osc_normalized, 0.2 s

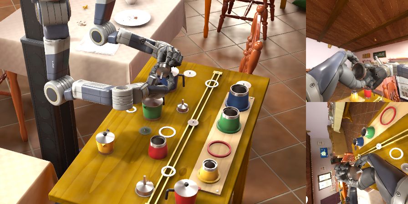R 426 -88 246, -17 97 20, 70 26 -67, 42, tips 16 16 125, 24 73 125, 6 73 125, -10 42 56, -22 41 51. L 422 -71 252, 17 -96 -20, -56 8 -83, 67, tips 15 -6 125, 24 -88 125, 6 -88 125, -10 -40 66, -21 -39 60. Base. Camera 908 -1452 1159, -29 76 -59, 93 36 0

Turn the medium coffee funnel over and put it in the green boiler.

[0.000, 0.000, 0.000, 0.000, 0.000, 0.000, 0.43, 0.000, 0.000, 0.000, 0.000, 0.000, 0.000, 0.000, 0.000, 0.000, 0.000, 0.000, 0.000, 0.000, 0.000, 0.000, 0.003, -0.007, -0.002, 0.000, 0.000, 0.000, -0.40, 0.000, 0.000, 0.000, 0.000, 0.000, 0.000, 0.000, 0.000, 0.000, 0.000, 0.000, 0.000, 0.000, 0.000, 0.000, 0.000, 0.000, 0.000]
